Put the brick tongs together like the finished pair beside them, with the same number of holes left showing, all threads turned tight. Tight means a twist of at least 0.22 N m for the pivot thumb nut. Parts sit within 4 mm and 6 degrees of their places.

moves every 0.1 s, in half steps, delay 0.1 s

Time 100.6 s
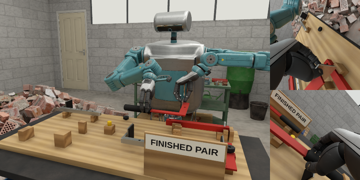C512 R517567463493596473467473410023t515528624i521566625m504567625e472552543 L562565493492596473594498467005t515462624i521443625m504443625e657519497

R608498499e581496467 L608500497
R608498499498500500500e576482468 L608500497499500498500
R608498499e571460466 L608502497
R608504499e569448466 L608506497
R601512499498498500500e567448472 L602514497
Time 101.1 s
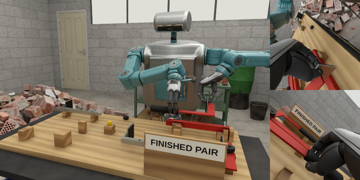C512 R546568462493596473467472410023t515528624i521566625m504567625e493547534 L591565492493596472594497467005t515463624i521443625m504443625e681518519

R572534500e548464483 L575536499
R541552500499500498500e528482495 L544554499
R515554500m500496498e512502501 L517554498
R504540501e503510503 L504542499
R500520502 L500522500
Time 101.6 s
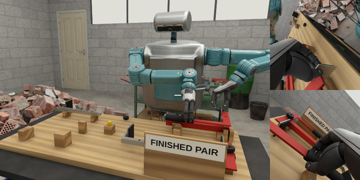C512 R560579462494596472467471410023t515528624i521566625m504567625e505540530 L605577492493596473594497467005t515463624i521443625m504443625e688518534

L500506500498500500500
hold
hold
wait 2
R498498501
hold
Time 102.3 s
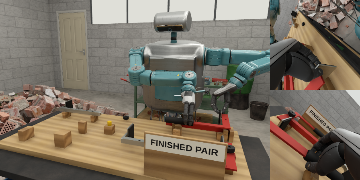C512 R560581462494596472467471410023t515528624i521566625m504567624e504541530 L605579492493596472594497467005t515463624i521443625m504443625e688518534

hold
hold
R500500500 L500500500
R499504498 L500504502
R499508498498498500500 L498508501499498498500
R500508500 L500510502
